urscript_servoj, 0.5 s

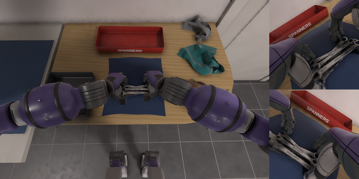R joints 40 40 -59 120 6 -65 63, 387 -60 18, -2 15 -99, 99 16 1, 64, tips 15 7 125, 21 87 126, 4 85 126, -13 85 122. L joints 50 43 -73 121 5 -64 73, 376 55 18, -2 -16 -99, -98 18 0, 74, tips 15 -3 124, 21 -90 126, 4 -94 125, -12 -93 121. Torso joints 448. Base. Head 0 66. Camera 139 0 559, 41 0 -91, 0 -100 0
servoj([0.7033, 0.6908, -1.0353, 2.0958, 0.1015, -1.1300, 1.0946]) # right
rq_move(86) # right
set_thumb([0.015, 0.007, 0.125]) # right
set_index([0.021, 0.087, 0.126]) # right
set_middle([0.004, 0.085, 0.126]) # right
set_ring([-0.013, 0.085, 0.122]) # right
servoj([0.8794, 0.7546, -1.2738, 2.1162, 0.0923, -1.1186, 1.2825]) # left
rq_move(59) # left
set_thumb([0.015, -0.003, 0.124]) # left
set_index([0.021, -0.090, 0.126]) # left
set_middle([0.004, -0.094, 0.125]) # left
set_ring([-0.012, -0.093, 0.121]) # left
set_torso([0.448])
set_base([0.000, 0.000, 0.0000])
set_head([-0.0008, 1.1526])

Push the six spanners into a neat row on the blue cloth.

servoj([0.7013, 0.6915, -1.0355, 2.0984, 0.0997, -1.1313, 1.0956]) # right
rq_move(178) # right
set_thumb([0.015, 0.015, 0.124]) # right
set_index([0.021, 0.077, 0.125]) # right
set_middle([0.004, 0.075, 0.125]) # right
set_ring([-0.013, 0.072, 0.122]) # right
servoj([0.8842, 0.7493, -1.2716, 2.1100, 0.0982, -1.1188, 1.2786]) # left
rq_move(110) # left
set_thumb([0.015, -0.004, 0.124]) # left
set_index([0.021, -0.075, 0.126]) # left
set_middle([0.004, -0.072, 0.126]) # left
set_ring([-0.012, -0.075, 0.121]) # left
set_base([0.000, 0.000, -0.0001])
set_head([-0.0008, 1.1504])
